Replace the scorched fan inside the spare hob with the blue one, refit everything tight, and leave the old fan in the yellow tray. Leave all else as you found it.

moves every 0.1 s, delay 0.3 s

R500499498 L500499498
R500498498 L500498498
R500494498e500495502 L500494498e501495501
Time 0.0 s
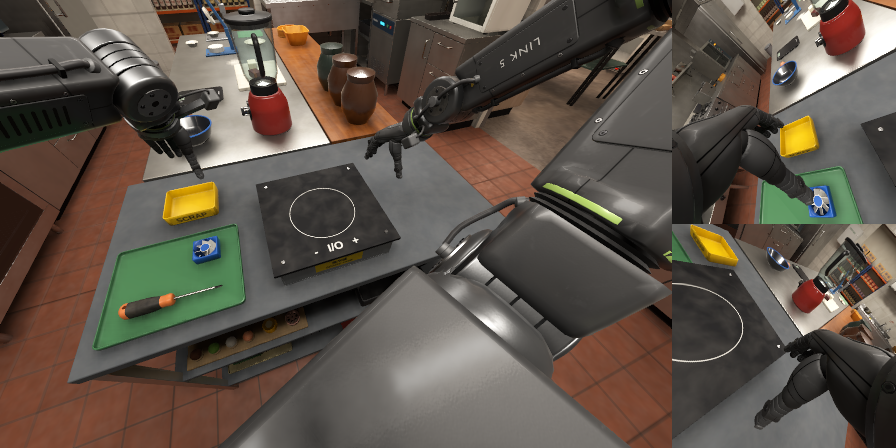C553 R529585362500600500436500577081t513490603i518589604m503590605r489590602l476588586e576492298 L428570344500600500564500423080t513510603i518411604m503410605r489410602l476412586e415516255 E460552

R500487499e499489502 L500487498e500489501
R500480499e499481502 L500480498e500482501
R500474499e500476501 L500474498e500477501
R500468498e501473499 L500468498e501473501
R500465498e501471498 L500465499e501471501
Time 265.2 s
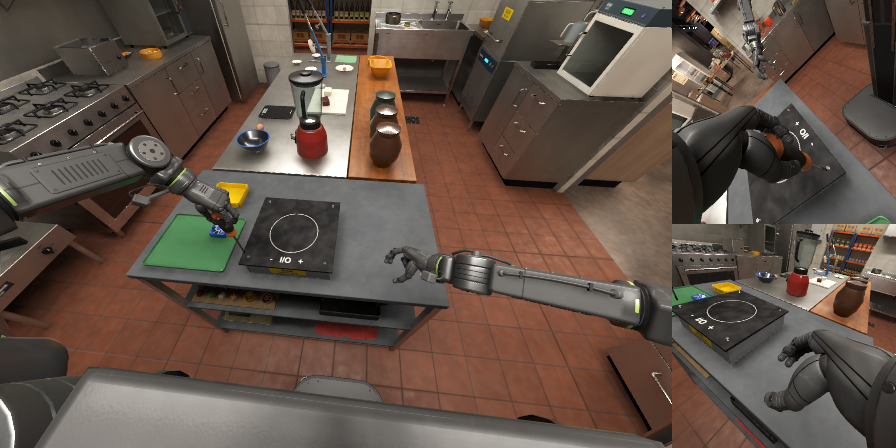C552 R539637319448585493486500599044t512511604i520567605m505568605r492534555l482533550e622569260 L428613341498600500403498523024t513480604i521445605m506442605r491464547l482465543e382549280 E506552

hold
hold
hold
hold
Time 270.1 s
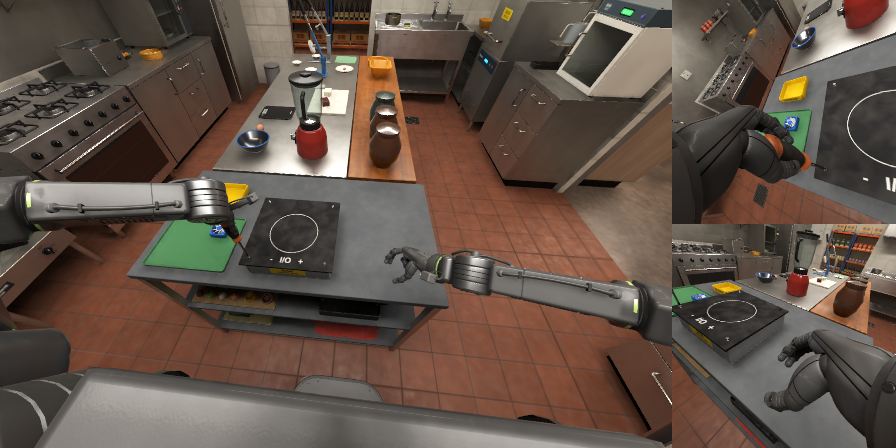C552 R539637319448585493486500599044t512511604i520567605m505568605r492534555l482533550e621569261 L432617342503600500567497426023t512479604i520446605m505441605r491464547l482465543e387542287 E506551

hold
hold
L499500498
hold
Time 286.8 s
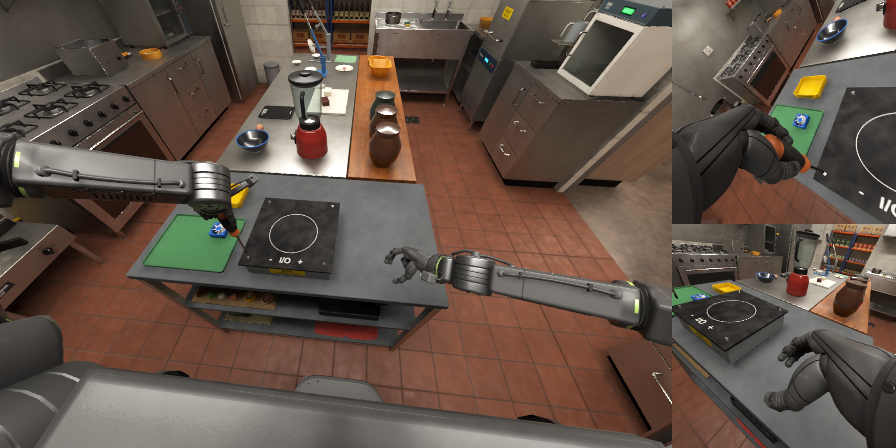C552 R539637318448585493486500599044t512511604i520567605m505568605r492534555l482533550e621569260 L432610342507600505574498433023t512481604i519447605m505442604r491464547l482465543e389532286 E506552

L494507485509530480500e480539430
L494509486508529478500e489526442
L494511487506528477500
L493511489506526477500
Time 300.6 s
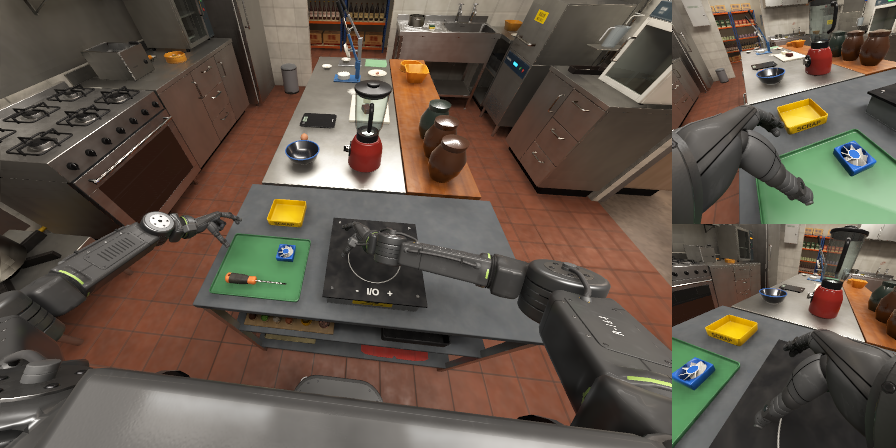C552 R508646349444583510511496599081t513490603i520589604m505589605r492534555l482533550e592590283 L417646358557582497489504401079t512510603i517411604m504427604r492466556l482467550e384584268 E506552

Lm500502494
Lm500500495
hold
Ri499500500m500497500
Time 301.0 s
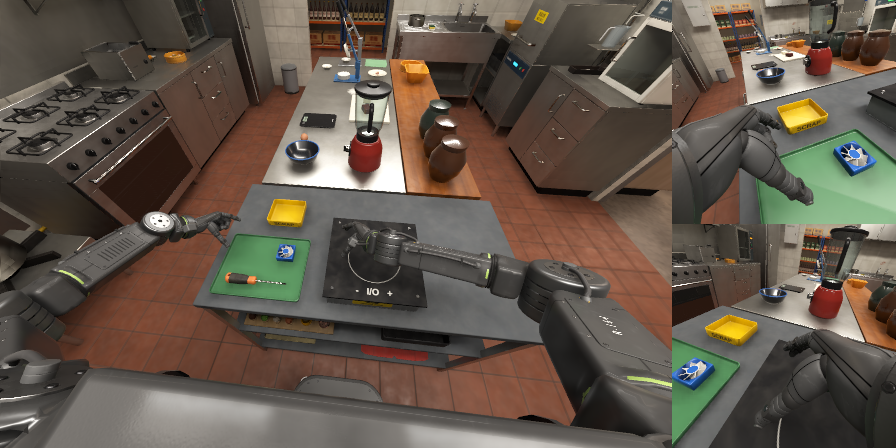C552 R508646349444583510511496599081t513490603i520589604m505589605r492534555l482533550e592590283 L417646358557582497489504401061t512511603i513410603m505463567r492466556l482467550e384584268 E506551

Ri497500500m499480498
Ri495500500m499457484
Ri494499500m500453463
Rm500469462
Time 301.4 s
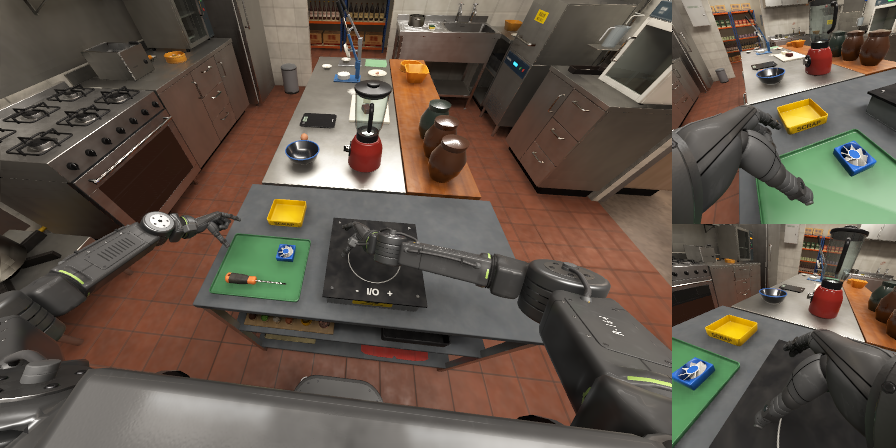C552 R508646349444583510511496599081t513489603i520590604m505589605r492534555l482533550e592590283 L417646358557582497489504401061t512510603i513410603m505463562r492466556l482467550e384584268 E506552

Ri497500500m501488475
hold
Rm500499495
hold
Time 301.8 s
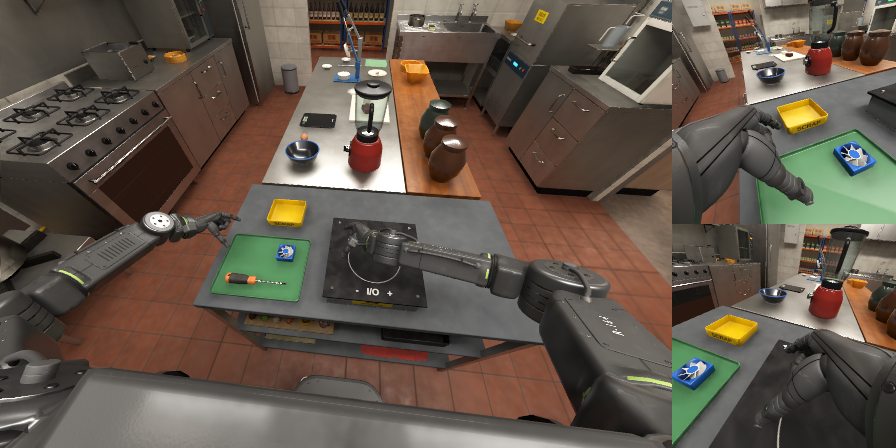C552 R508646349444583510511496599062t513490603i514589604m505539574r492534555l482533550e592590283 L417646358557582497489504401061t512510603i513410603m505463562r492466556l482467550e384584268 E506552

hold
B499494500
B498483500
B497470500
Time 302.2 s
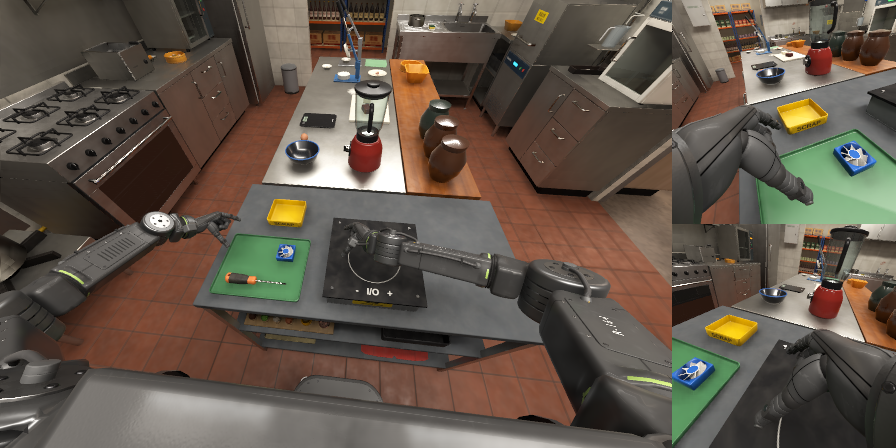C552 R508646349444583510511496599060t513490603i513588604m505537563r492534555l482533550e592590283 L417646358557582497489504401061t512510603i513410603m505463562r492466556l482467550e384584268 E506552

B496459500
R506499498 B494450500
B493443500
B493438500
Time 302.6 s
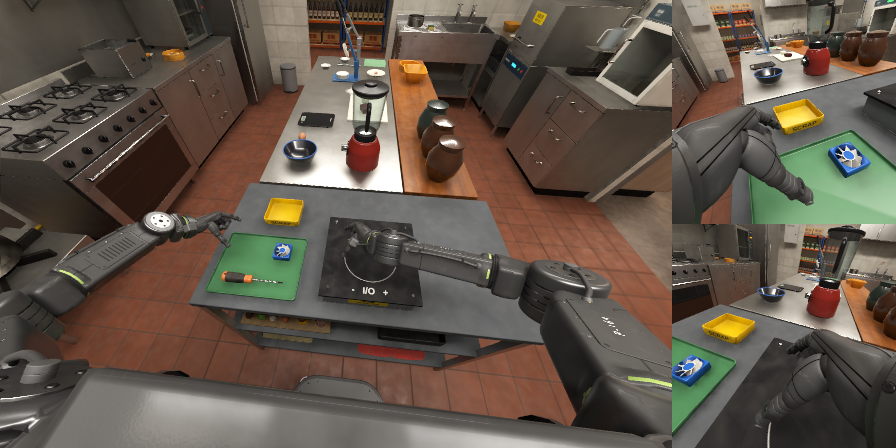C552 R510646348445583510511496599060t513490603i513588604m505537562r492534555l482533550e596590282 L419647358557582497489504401061t512510603i513410603m505463562r492466556l482467550e387584267 E506551

B493436500
B493437500
B494440500
L500499499 B494446500
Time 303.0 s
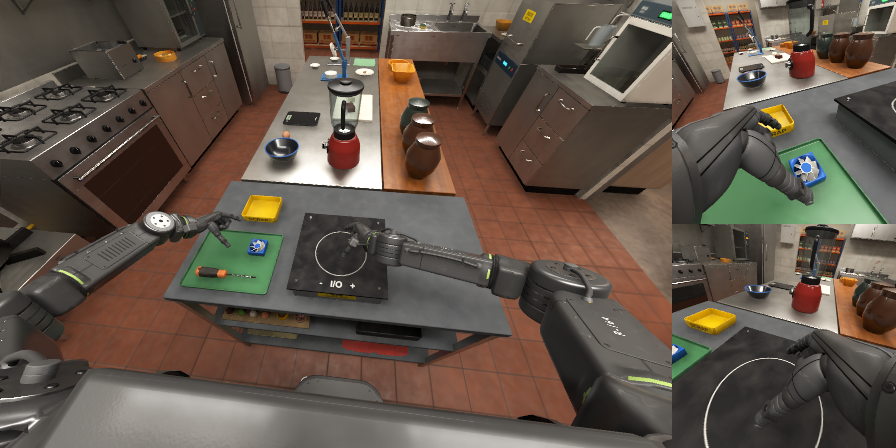C552 R509646349444583510511496599060t513490603i513588604m505537562r492534555l482533550e593590283 L418646358557582497489504401061t512510603i513410603m505463562r492466556l482467550e384584268 E506551

B495453500
B496463500
B497474500
L497501500500500500500 B498486500
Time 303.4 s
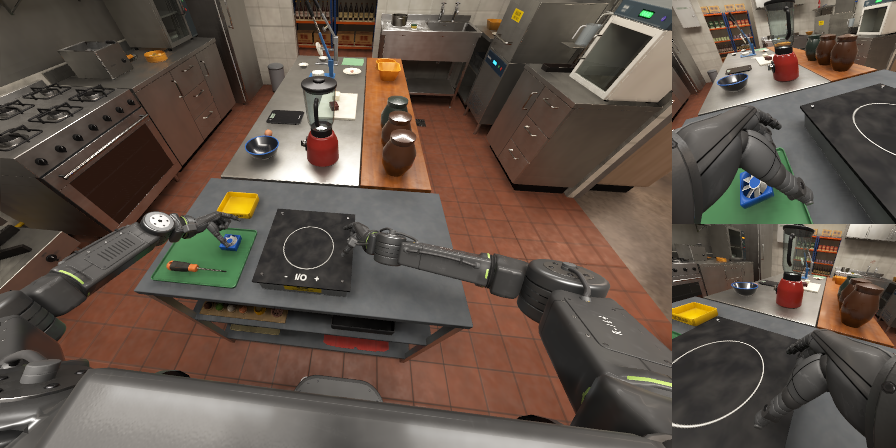C552 R508646349444582510511496599060t513490603i513588604m505537562r492534555l482533550e591590284 L417646358557582497489504401061t512510603i513410603m505463562r492466556l482467550e383584268 E506552

hold
hold
L498500499
hold
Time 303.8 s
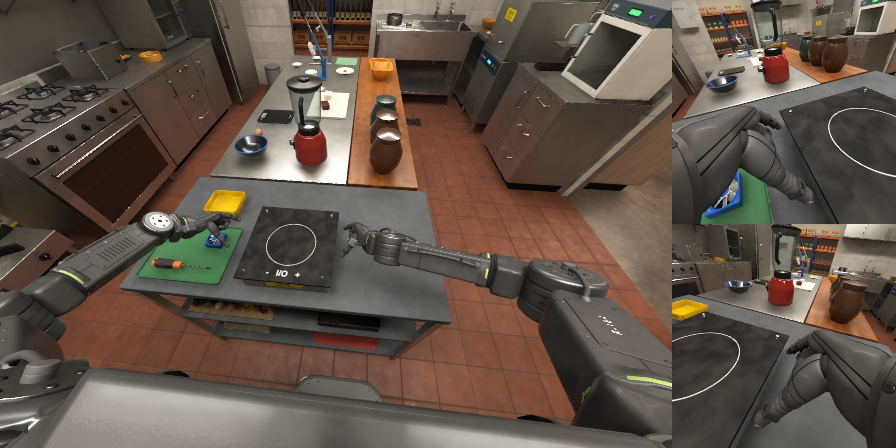C552 R507646349444582510511496599060t513490603i513588604m505537562r492534555l482533550e590590284 L416646359556583497489504401061t512510603i513410603m505463562r492466556l482467550e382584268 E506552

hold
hold
hold
hold
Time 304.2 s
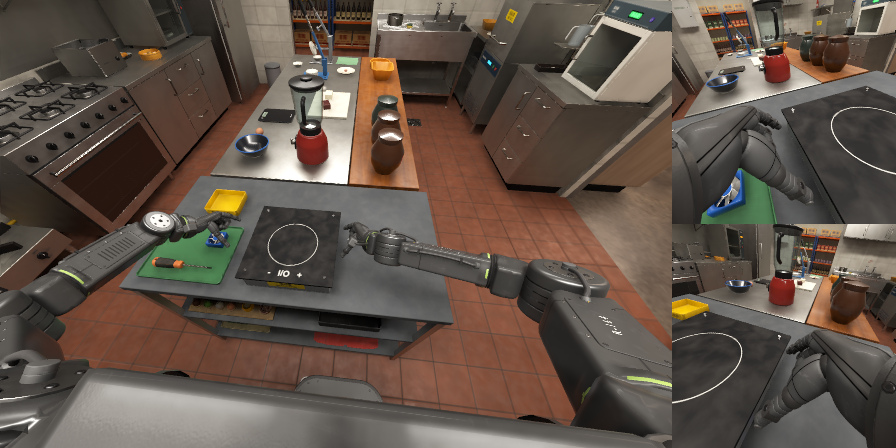C552 R509646349445583510511496599060t513490603i513588604m505537562r492534555l482533550e593590283 L418646358557582497489504401061t512510603i513410603m505463562r492466556l482467550e385584267 E506551

hold
hold
hold
hold
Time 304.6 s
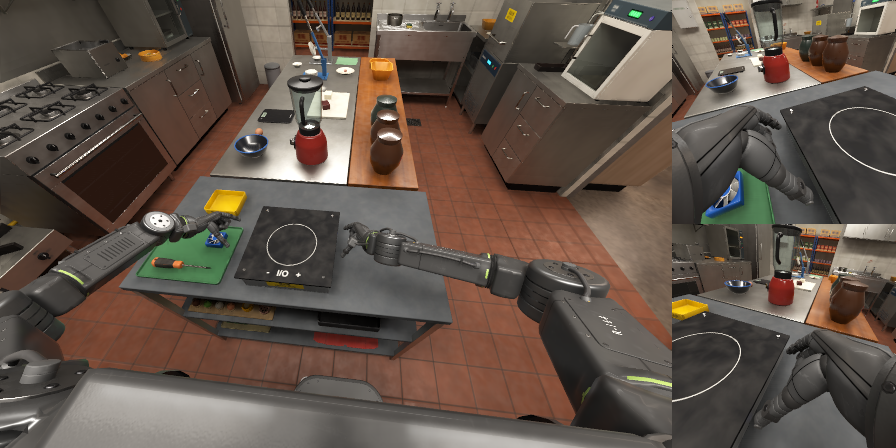C552 R508646349444583510511496599060t513490603i513588604m505537562r492534555l482533550e592590283 L417646358556582497489504401061t512510603i513410603m505463562r492466556l482467550e384584268 E506552

hold
hold
hold
R498513499499500500500 L505513499499500500500
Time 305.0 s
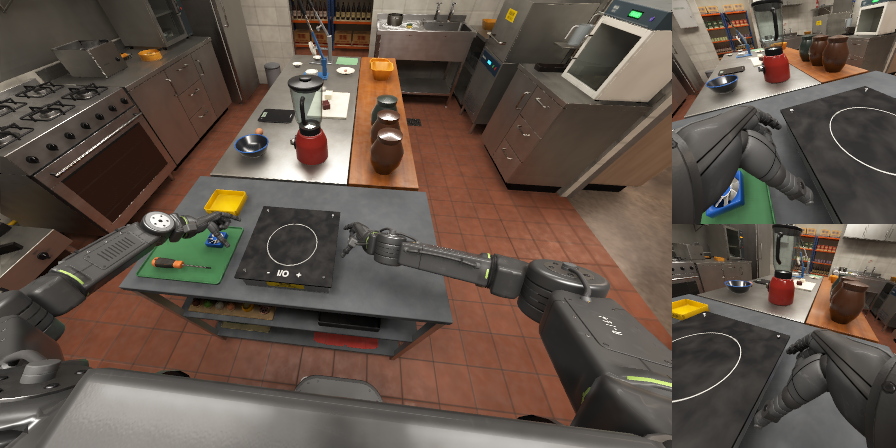C552 R508646349444583510511496599060t513490603i513588604m505537562r492534555l482533550e592590283 L417646358557582497489504401061t512510603i513410603m505463562r492466556l482467550e384584268 E506551

R495527499498500500500 L508526498498500500500
R493538499497500501500 L511537498497500500500
R493540500497500501500 L511540498497500501500
R493536499497500501500 L511536498
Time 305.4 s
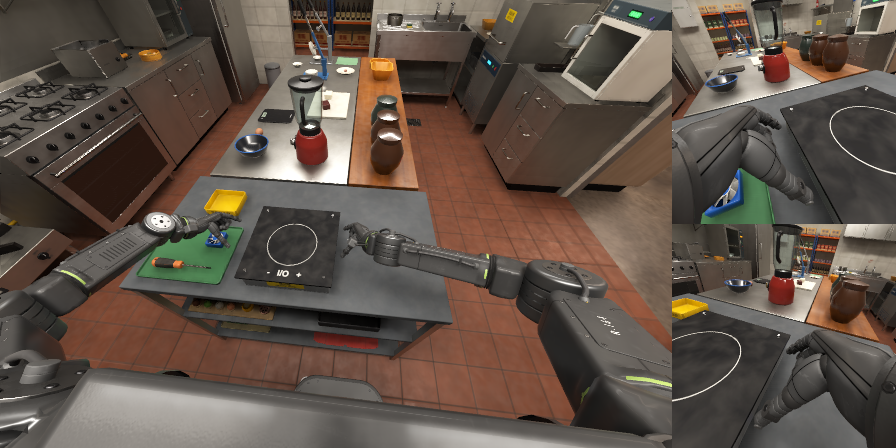C552 R508648349445583509511496599060t513490603i513588604m505537562r492534555l482533550e592591283 L418648358557582497489503401061t512510603i513410603m505463562r492466556l482467550e385585268 E506551

R493529499e482512501 L510529498499501501500
R492518499 L511518498
R489509499500499500500 L513509497500502500500
R487503500500498500500 L515503497500502500500
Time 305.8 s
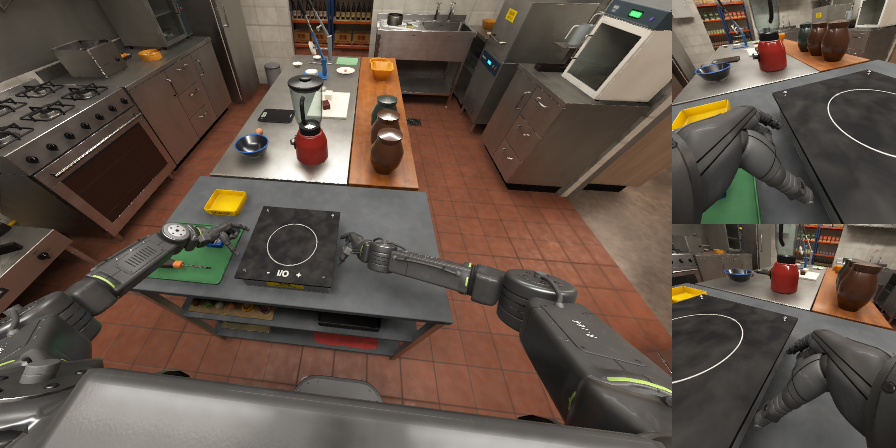C552 R505660349444582506511500599060t513490603i513588604m505537562r492534555l482533550e586597282 L421660358556582494489500401061t512510603i513410603m505463562r492466556l482467550e390592270 E506551

R486500500 L515500497500502500500
R490499500500498500500 L512499498
L507499499500501500500
R495499499i504501500 Lt502500500i503501501
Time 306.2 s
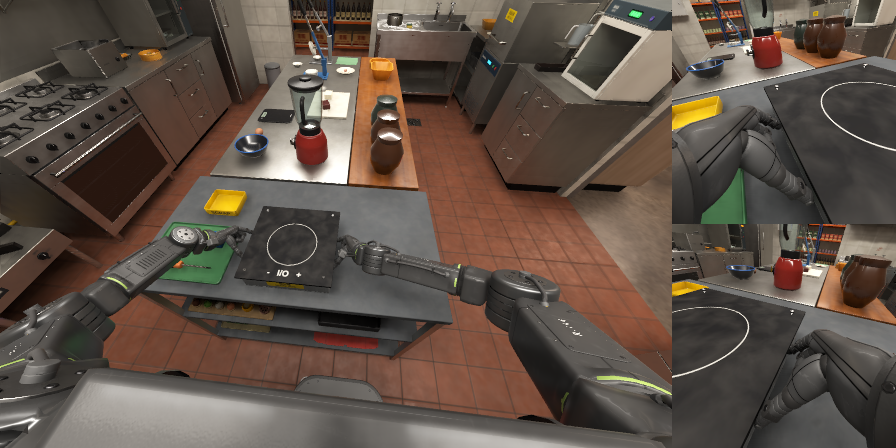C552 R502664349444582505509500600060t513490603i512588604m505537562r492534555l482533550e581599283 L425664357556582493487500401061t512510603i513410603m505463562r492466556l482467550e393595271 E506552

hold
Rt503500500i506501500 Li505502501
Rt504500501i507501501 Lt504500500
L505499498i506503502
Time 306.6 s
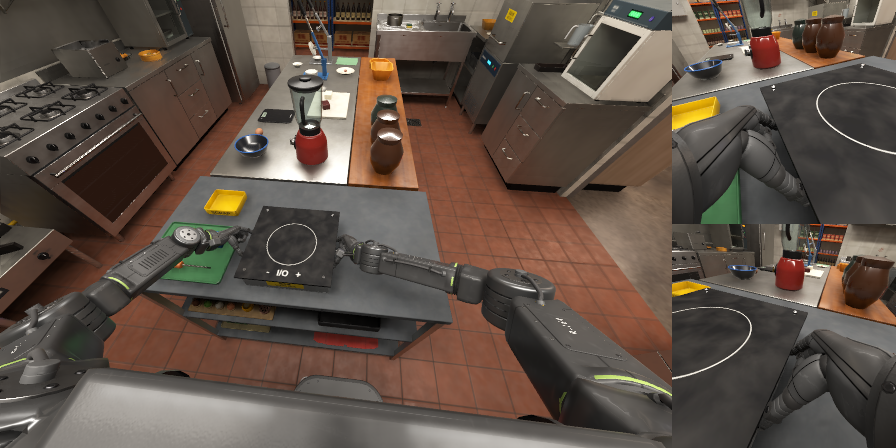C552 R501664350444583505509500600061t510489603i509589603m505537562r492534555l482533550e580599284 L426664358556582493487500401062t510510603i510409603m505463562r492466556l482467550e393595272 E506552

R496497498t505501501i508501501 L505497498t504500500
R496494498 L505495498t505500500i507502501
R496493498i508501501 L505494498i508504502
R495492498501498500500i508500501 L505493498
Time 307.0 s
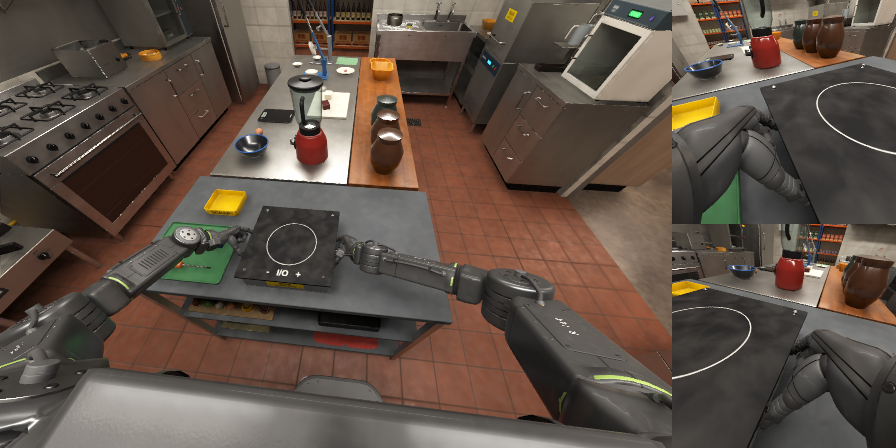C552 R501664350444583505509500600061t511489603i510589604m505537562r492534555l482533550e580599284 L426664358556582493487500401061t511510603i510410603m505463562r492466556l482467550e393595272 E506552

R495491498t506501501i509501501 L505493497t505500500
R495491498 L506493497t505500500i509501501
R495492498t506501501i510501501 L506493498501502500500
R495492498t506502501 L506493498t505499500
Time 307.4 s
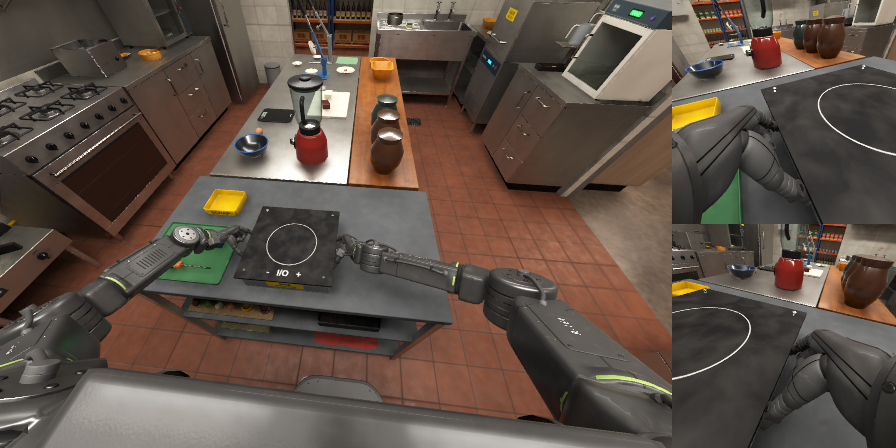C552 R501663349444583505509500600061t511489603i510588604m505537562r492534555l482533550e581598283 L426663357556582493488500401060t513510603i511412604m505463562r492466556l482467550e392594270 E506551

R495493498i510501501 L506493498t505497500i509500501
R495492498 L507493497t505496501
R495490498t507500501i510500501 L507491497i510500501
R495487497i510499501 L507489497t504498500
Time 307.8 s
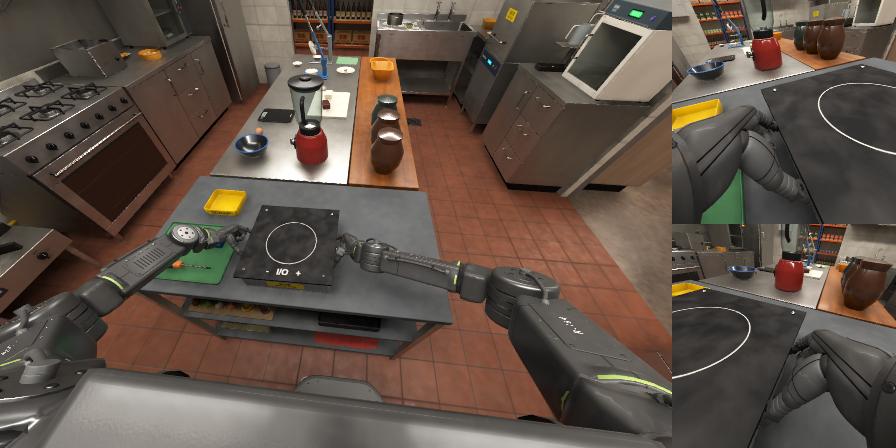C552 R501661349444583505509500600060t512490603i512589604m505537562r492534555l482533550e582598284 L426661357556583493488500401060t514511603i511413604m505463562r492466556l482467550e392593270 E506552

R495483497 L507485498t503498500i510502501
R495481497 L507482498t501498500
R494484498 L507485498t503499500
Ri508498501 Lt501499500i510503502
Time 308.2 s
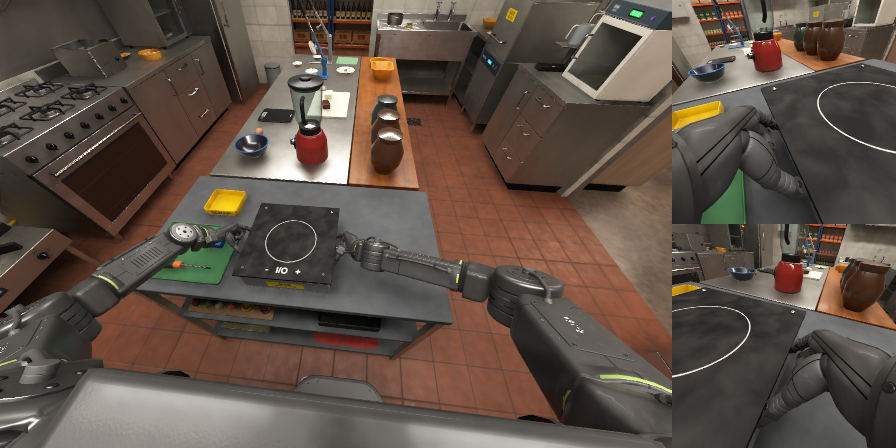C552 R501659349444583505510500600061t513490604i513590603m505537562r492534555l482533550e582597284 L426659357556583493488500401059t514508603i512410603m505463562r492466556l482467550e390592270 E506551

R495494498501498500500t504499500 Lt503499500
hold
Rt504499500 Lt502500500i511505502
Rt504499500 Lt504500500i511506502
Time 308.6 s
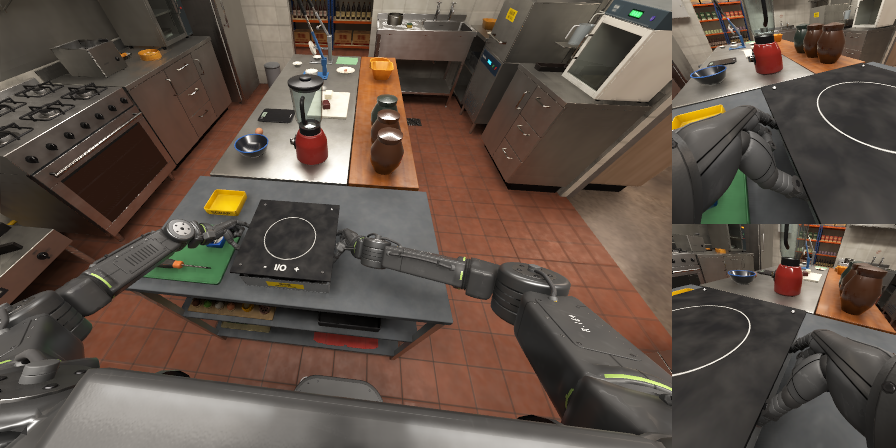C552 R501656349444583505510500600060t514491604i513590604m505537562r492534555l482533550e584595285 L426655357556583493488500401059t513507603i512409603m505463562r492466556l482467550e389590269 E506552

Lt503500500
Rt504498500 Lt501499500i510505502
Ri507499501 Lt503500500i509505502
Li509507502
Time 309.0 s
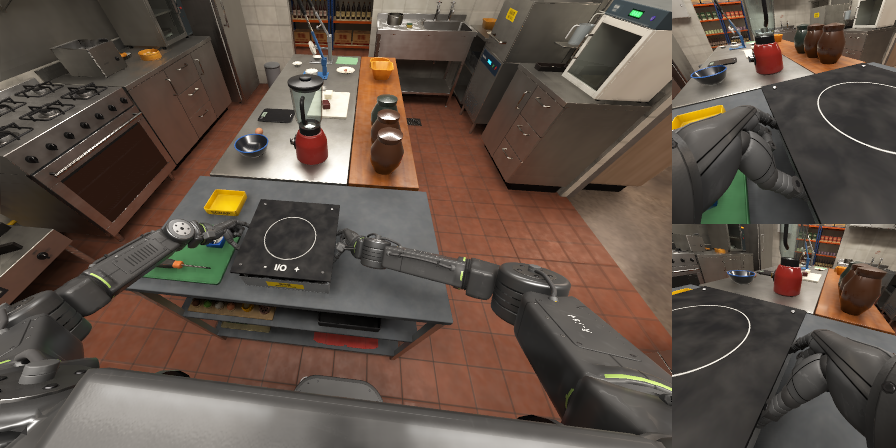C552 R501656349445583506510500599060t513490603i513589604m505537562r492534555l482533550e584595284 L426655357556582493488500401058t513507603i513411603m505463562r492466556l482467550e389590269 E506551

Lt501500500i509509503
Lt503499500i509509503
Li508509503
Lt501499501i509509503
L507497497501503500500t502500501i508509503
Ri508499500
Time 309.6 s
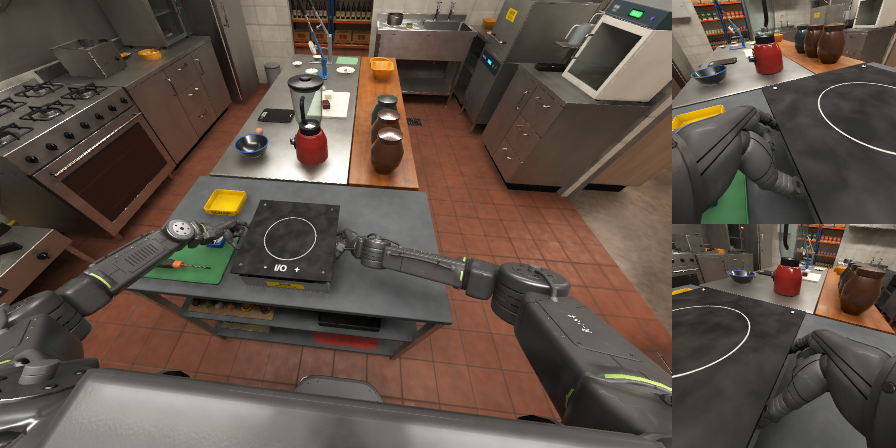C552 R501656349445583506510500599061t513489603i513589604m505537562r492534555l482533550e584595284 L426655357556582493488500401056t514508602i513414604m505463562r492466556l482467550e389590269 E506551

Lt503499500
Ri508499500
Ri507499501 Lt504500500i508505501
Rt506500500i507498501 Lt504500500i508504501
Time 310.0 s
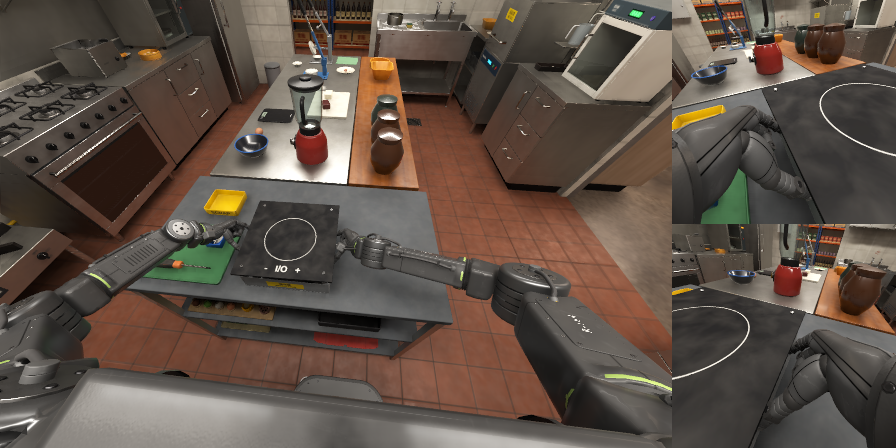C552 R501656349445583506510500599061t512489603i513588604m505537562r492534555l482533550e584595284 L426655357556582494488500401054t514508603i513418606m505463562r492466556l482467550e388590269 E506551

Rt507500500i507496502 Lt504500500i508503501
Ri507495502 Lt502500500i508501501
Ri507495502
Ri507494502
Ri507494502 Li509502500
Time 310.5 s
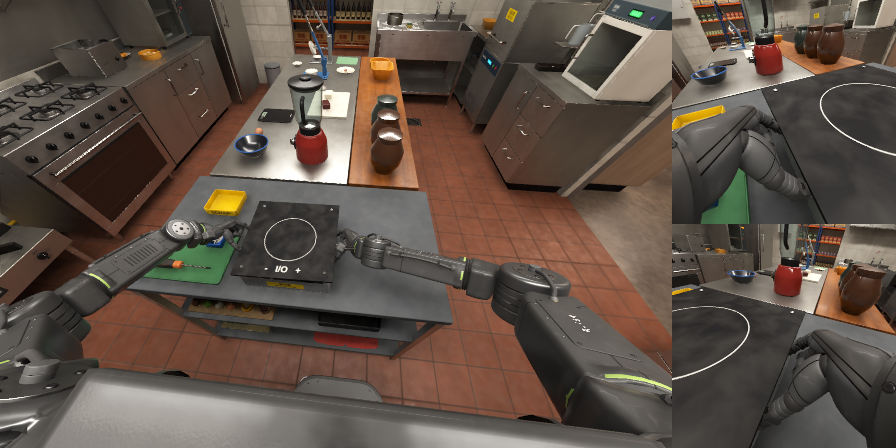C552 R501656349445583506510500600059t512489603i513586604m505537562r492534555l482533550e584595284 L426655357556583494488501401053t515507603i513419606m505463562r492466556l482467550e388590269 E506552

Ri507494502 Li509501500
Ri507494502 Li509500500
Rt506502501i507494502
Rt505502501 Li509502501
Rt504503501
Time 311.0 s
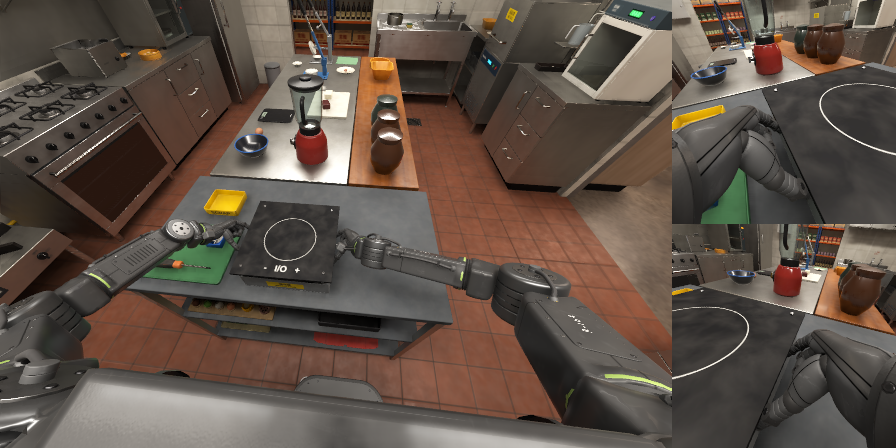C552 R501656349445583506510500599059t514488603i513583605m505537562r492534555l482533550e584595284 L426655357556583494488500401054t515507603i513417605m505463562r492466556l482467550e388590269 E506552

Li508504502
Rt504504500 Li508505502
Rt503504500 L508498497
R503496493e505495501 L517498493e500498503
R515496488t504503501i507496501e516493495 L529498487i508505501e498495501
R527496483e526492489 L540498482
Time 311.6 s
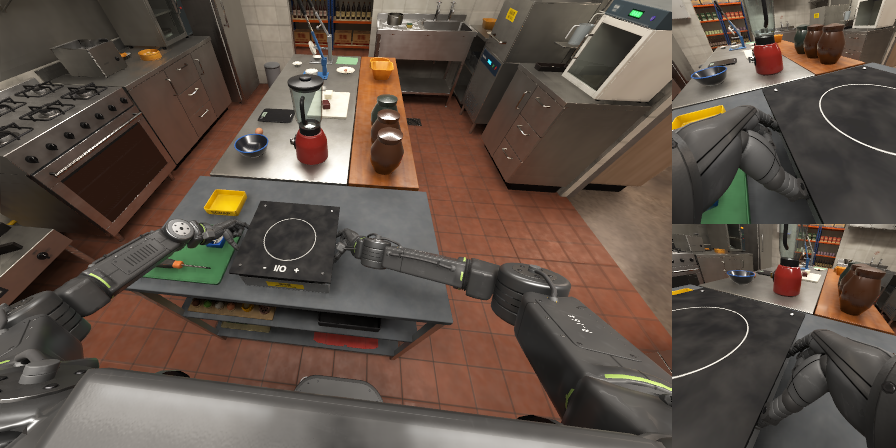C552 R501656349445583506510500599057t514489603i513581606m505537562r492534555l482533550e584595284 L426655357556582494488500401055t514507603i513416605m505463562r492466556l482467550e388590269 E506552

R533496479t503502500i507497501e531492485 L547498479
R536497478t503502500e532491483 L549498478
R536497478e531490482 L549497478i508504502
R535498479t502500500e530489481 L549497479i508505502
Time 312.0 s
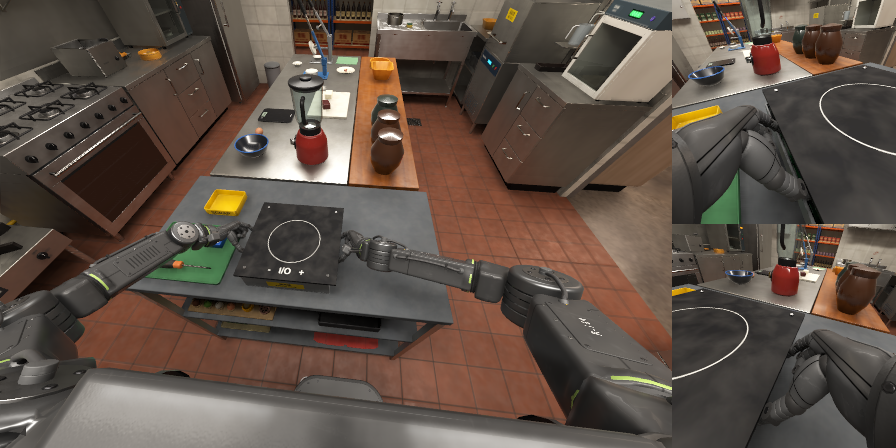C552 R507656347445583506510499599055t514491603i513581606m505537562r492534555l482533550e589594282 L431656355556583494488500401054t514507603i513418605m505463562r492466556l482467550e388588269 E506551

R535498479e529488481 L549497479
R536498479t503500500 L550497478
R536497478500497501500t503500500 L550497477
R536497478i508497501 L550497477i508504501
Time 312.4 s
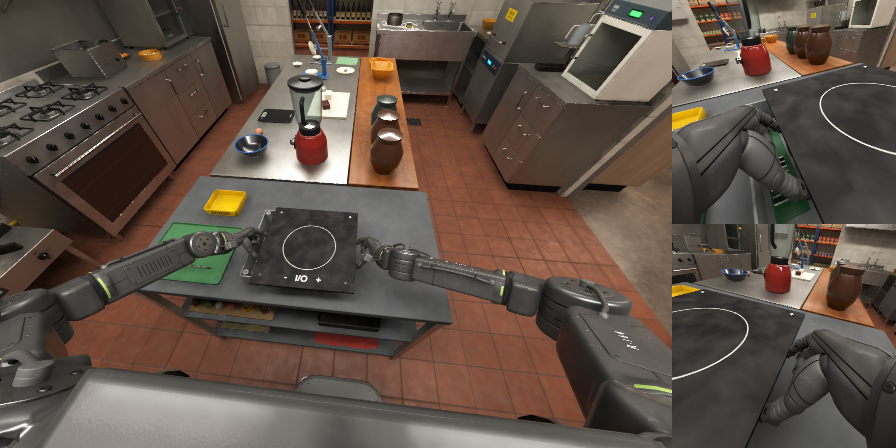C552 R519656341445583506510499599053t514493603i513581606m505537562r492534555l482533550e599592275 L443656349556583494488500401054t515507603i513418606m505463562r492466556l482467550e386586269 E506551

R536497478 L550497478500502499500
R535497479 L549497478i508503501
R535498479 L549497479
R535498479 L549497478
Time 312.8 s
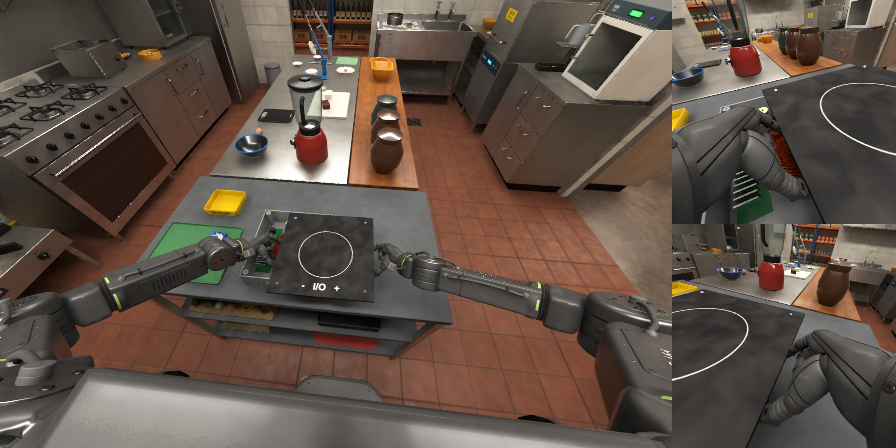C552 R532656335444583506510500599053t514493603i513581606m505537562r492534555l482533550e609588267 L456656343556583493488500401054t515507603i513419606m505463562r492466556l482467550e387589268 E506551

R535498479 L549497478
R535498479500497500500 L548497478i508503501
R535498479 L548497478
R535498479 L548497478i508502501
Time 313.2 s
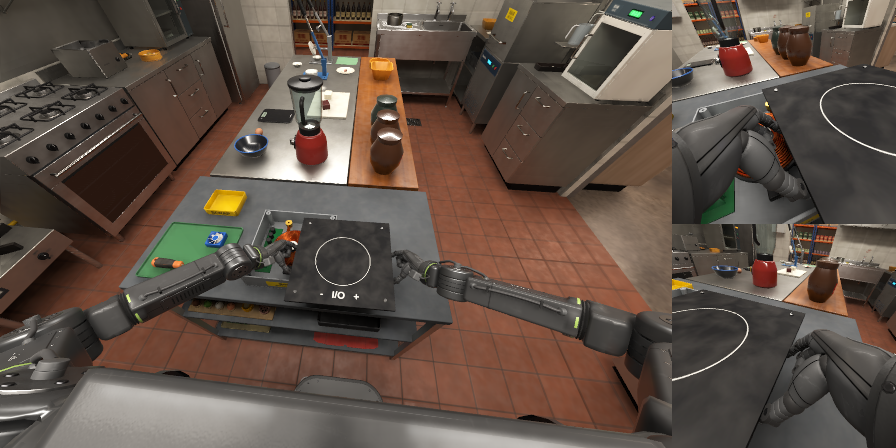C552 R545656329444583506510500599053t514493603i513581606m505537562r492534555l482533550e616584258 L470656337556583493488500401054t514507603i513419606m505463562r492466556l482467550e392598265 E506552

R534498479 L548497478
R534498479i508496502 L548497478500503500500
R534498479 L547497479
R534498479 L547497478e531521500
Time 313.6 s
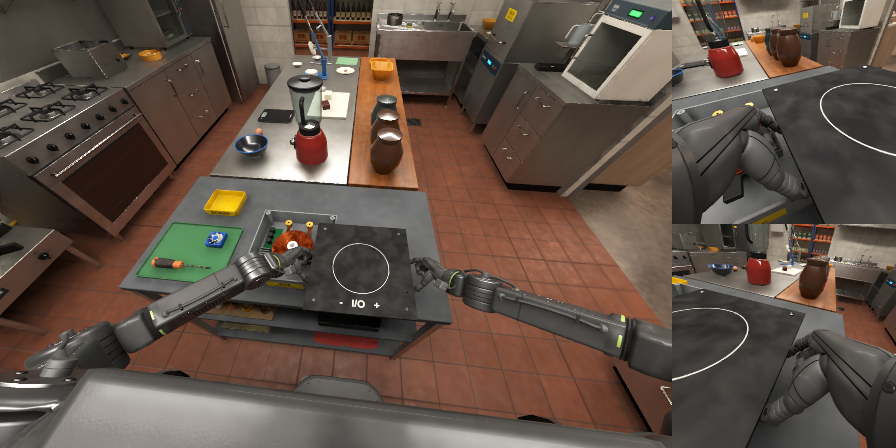C552 R559656323444583506510500599053t514493603i513581606m505537562r492534555l482533550e621579250 L483656331556583493488500401054t514507603i513419606m505463562r492466556l482467550e399606262 E506552

R533498479500497501500i508496501 L547498478e532520499
R533498479 L547498478e534519498
R533498479i508498501 L547497478e535519497
R524499483500498500500i508499501 L538497482e529514498
